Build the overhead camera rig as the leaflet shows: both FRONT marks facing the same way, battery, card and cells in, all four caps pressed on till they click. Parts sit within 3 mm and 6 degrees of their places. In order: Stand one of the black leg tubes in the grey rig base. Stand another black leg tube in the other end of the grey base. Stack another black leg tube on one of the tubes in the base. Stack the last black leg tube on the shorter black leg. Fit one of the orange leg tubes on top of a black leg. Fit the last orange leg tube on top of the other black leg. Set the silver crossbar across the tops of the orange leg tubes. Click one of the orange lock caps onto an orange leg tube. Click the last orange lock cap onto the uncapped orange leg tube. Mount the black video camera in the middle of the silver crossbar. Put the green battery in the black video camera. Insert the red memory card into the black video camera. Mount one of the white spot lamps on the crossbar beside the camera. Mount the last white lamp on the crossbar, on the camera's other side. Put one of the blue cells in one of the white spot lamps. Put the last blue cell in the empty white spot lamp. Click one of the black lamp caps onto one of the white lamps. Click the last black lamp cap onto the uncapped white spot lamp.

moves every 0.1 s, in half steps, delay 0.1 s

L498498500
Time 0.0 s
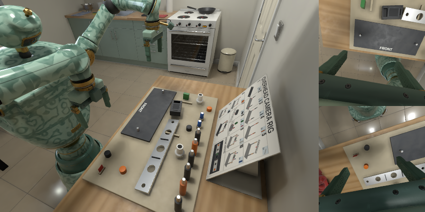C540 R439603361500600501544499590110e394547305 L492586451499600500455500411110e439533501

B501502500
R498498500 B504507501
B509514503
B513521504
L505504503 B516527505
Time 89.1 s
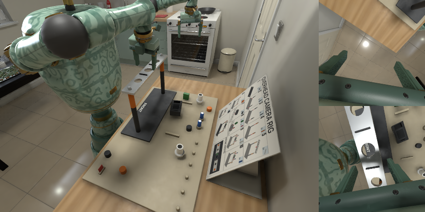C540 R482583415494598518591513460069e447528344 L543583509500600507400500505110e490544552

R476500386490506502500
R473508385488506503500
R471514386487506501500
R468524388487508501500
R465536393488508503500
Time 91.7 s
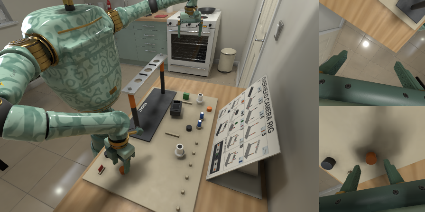C540 R456650336488598485580501439054e412556313 L543583509500600507400500505110e490544552

R500526500
R498522501
R498516501
hold
hold
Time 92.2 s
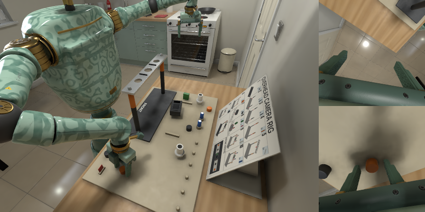C540 R455656336488598485580500439054e413559313 L543583509500600507400500505110e490544552

R500498500500500500462
hold
hold
hold
hold
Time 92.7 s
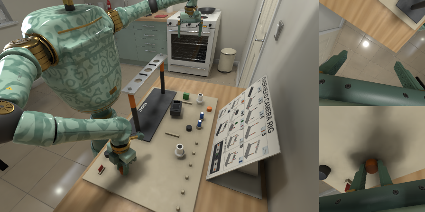C540 R456656336488598485580500439027e413559314 L543583509500600507400500505110e490544552

hold
R499478503
R501452506
R503426516500506500500
R505410528500514500500
R507404538501520502500
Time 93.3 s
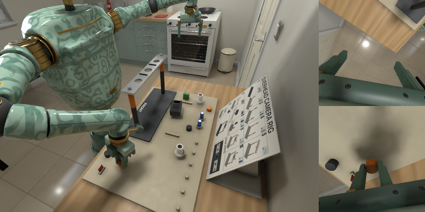C540 R456645338489598485578499437027e412555313 L543583509500600507400500505110e490544552

R508404544501526502500
R510406548499530503500
R510406548498532501500
R508408551500534500500
R509410553501534502500
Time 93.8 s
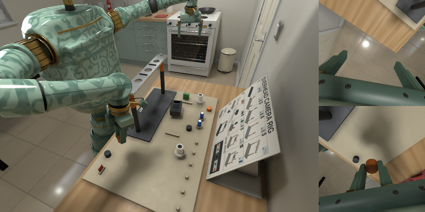C540 R459620350485598488560499420027e413544314 L543583509500600507400500505110e490544552

R508410555501536502500
R509410557500536500500e524454520
R510414559500534500500
R512418564501532502500
R514424570503528501500
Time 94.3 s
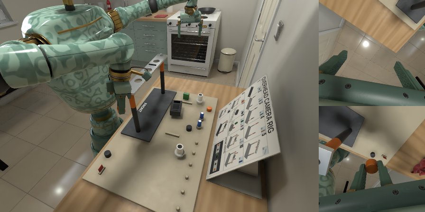C540 R462594366482598494529500404027e421531320 L543583509500600507400500505110e490544552

R515434576502526499500
R517456580500520500500
R517478575500514500500
R513496555
R507506532502502499500
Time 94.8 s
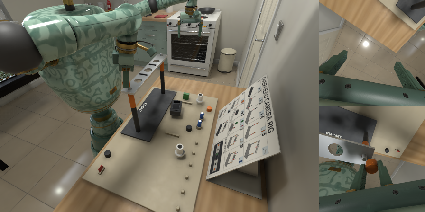C540 R466584384481598497513500401027e432527328 L543583509500600507400500505110e490544552

R503506512
hold
R500500500
hold
hold
hold
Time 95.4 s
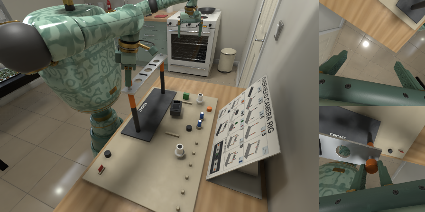C540 R467585387481598498513500401027e435528331 L543583509500600507400500505110e490544552

hold
R498502501
R498506501
R500508500
R499510498501500502500
R500510500
R498510501
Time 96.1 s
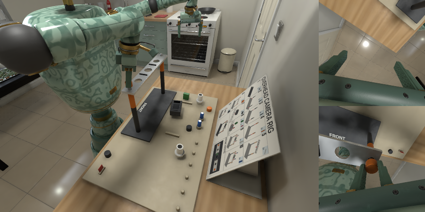C540 R467587387480598498513501401027e435529330 L543583509500600507400500505110e490544552

R498510501
R498510501
R500510500
R500510500
R500510500
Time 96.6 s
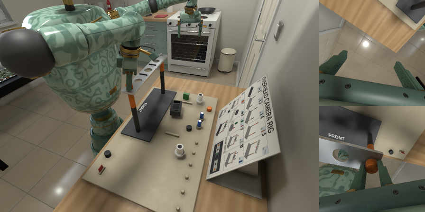C540 R467590387480598498513501401027e436531330 L543583509500600507400500505110e490544552

R497512499
R497516499
R499522498
R499524498
hold
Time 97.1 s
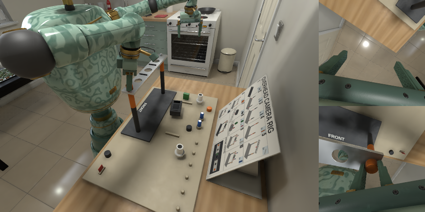C540 R467591387481598498513501401027e436531330 L543583509500600507400500505110e490544552

hold
hold
Le497486499
Le494472501
Le492470501
Le492474501
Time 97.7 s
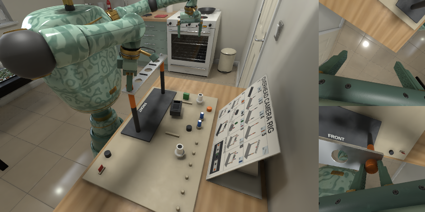C540 R467591387480598498513500401027e436531330 L543583509500600507400500505110e490541552

Le493472499
Le496470495
Le494470496
hold
hold
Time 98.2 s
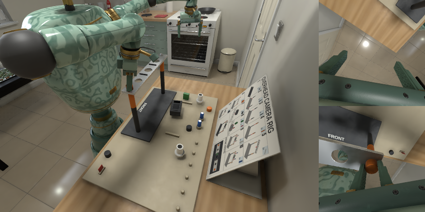C540 R467591387480598498513500401027e436531330 L543583509500600506400500504110e488534552

hold
R499512498
R499504498500500500514
R499502498
hold
R498498501
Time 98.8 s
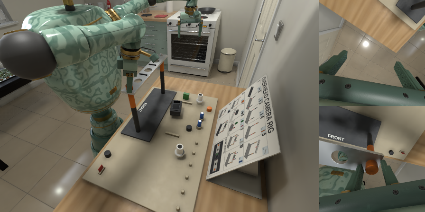C540 R467591387480598498513500401041e436531330 L543583509500600507400500504110e488533552

R498494501 L499500498500500500460
R498478501 L504514479500494500460
R498460496500502500500 L509530455497488499460
R496456476500508500500 L515546433496480500484
R492460451500514500500 L519556418494474501500
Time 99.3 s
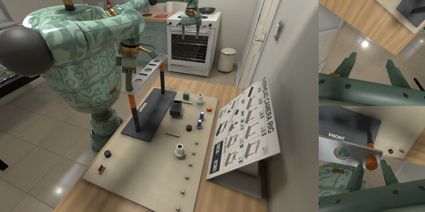C540 R467585386481598498512500401041e433528329 L545588503500600506400500498054e492533547

R488468420500524500500 L521562406491470499500
R486474400500530500500 L520564404490466498500
R484480391500536500500 L520564409492464497500
R485482393500538500500 L520562413491462495500
R484484396498540501500 L521560415490462496500
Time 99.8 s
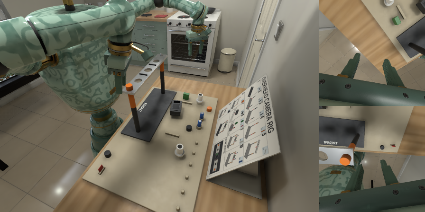C540 R464578363481598504486501401041e414527318 L550604480500600500405500469054e503535531

R483486399498540501500 L521560415490462496500
R484488400498540501500 L521560415491462495500
R484488400498540501500 L519558418491462495500
R485488398498540501500 L519558418491460493500
R484486396497538499500 L521560415492460492500
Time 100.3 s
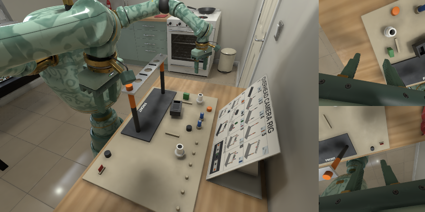C540 R459575336483598511452501412041e398530313 L556620458504600494421499438054e510542513

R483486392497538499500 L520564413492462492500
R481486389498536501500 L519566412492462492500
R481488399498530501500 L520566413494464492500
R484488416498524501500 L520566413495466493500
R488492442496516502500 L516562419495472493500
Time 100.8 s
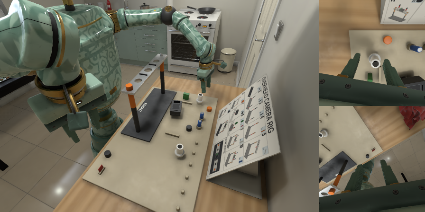C540 R455572310487598515427501432041e392530312 L561638435513599492447500415054e512555488

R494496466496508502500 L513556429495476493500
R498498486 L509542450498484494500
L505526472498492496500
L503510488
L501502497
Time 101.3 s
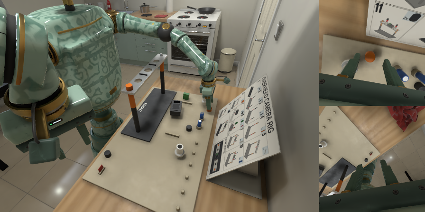C540 R454571303487598515423500436041e392530313 L563649422517598492460500408054e508565474

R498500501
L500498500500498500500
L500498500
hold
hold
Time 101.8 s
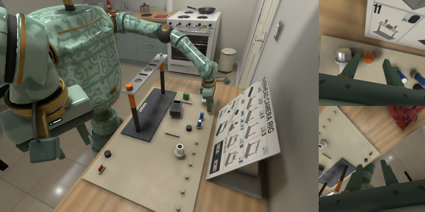C540 R453571303487598515423500436041e392530313 L564649421517598492461500408054e507566473

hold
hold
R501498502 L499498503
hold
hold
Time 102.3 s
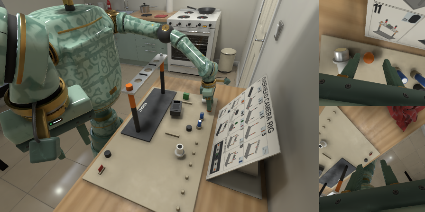C540 R454571303487598515423500436041e392529313 L564649422518598492461500408054e508566474

hold
R498500501
L499506503
L501518506
L501526508503500501500
L500528504
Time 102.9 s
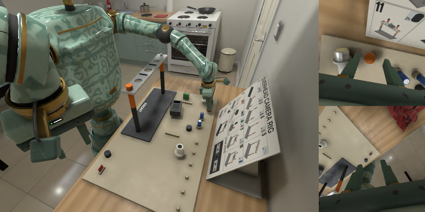C540 R454571303487598515423500436041e392530313 L564651422517598492461500408054e507567473

L499524503
L499518503
L501512502
hold
hold
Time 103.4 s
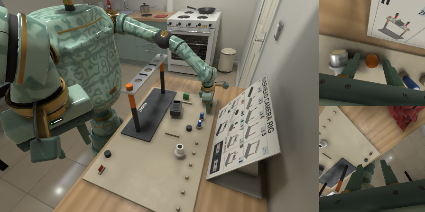C540 R454571303487598515423500436041e392530313 L564657423517598493461500408054e505573470

hold
L498498501500498500462
hold
hold
hold
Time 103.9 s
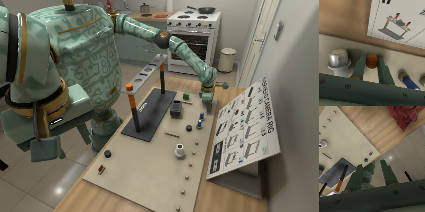C540 R454571303487598515423500436041e392530313 L564657423517598493462500408027e505573470

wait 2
L500474500499504498500e511470511
L498446501499508498500e522444526
L492418506500516500500e529424542
L482404510501524502500
L474396515501530502500
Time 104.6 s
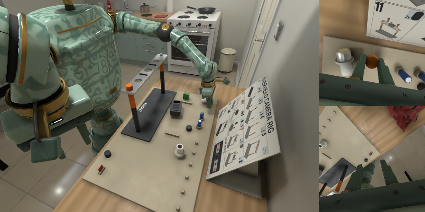C540 R454571303487598515423500436041e392530313 L563645424517598492454501411027e510558479

L465398519501534502500
L454406526501536502500
L447414529500538500500e500430572
L442422533500538500500e496438571
L441428536501538502500e489450572
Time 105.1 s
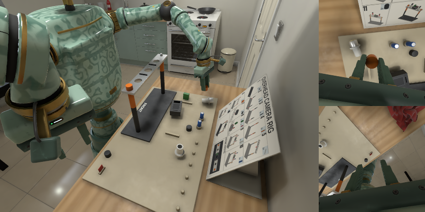C540 R454571303487598515423500436041e392529313 L552620430514598487429501430027e511539498

L440432538501540502500e488460568
L438438539501540502500e485468567
L438436539501538502500e481468567
L437438540501538502500
L436442543501538502500
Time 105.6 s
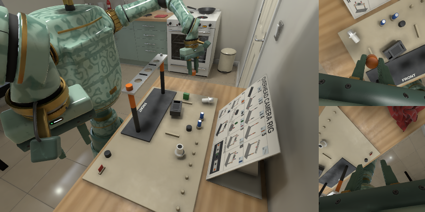C540 R454571303487598515423500436041e392529313 L538605438509598483411500455027e508531513

L435444547501538502500
L430446551503538501500
L424450556502538499500
L421456560500536500500
L420462562501534502500
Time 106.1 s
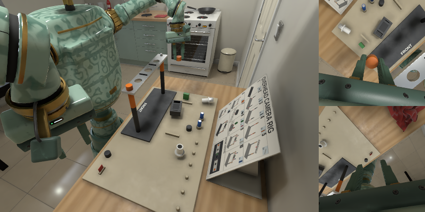C540 R454571303487598515423500436041e392530313 L520590451503598481401501488027e500527531

L423474559503530501500
L431486553503524501500e464506552
L453498537501516502500
L472506521501510502500
L489506509
